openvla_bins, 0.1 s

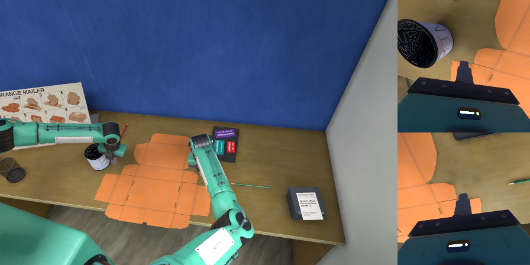R 17 181 1214, 5 65 75, 99 9 -14, 0. L -390 132 1252, -17 62 76, 97 24 3, 0. Base. Camera 1094, -4 -65 -76

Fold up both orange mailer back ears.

128 129 129 128 128 128 1 129 131 132 129 127 129 0 128 128 128
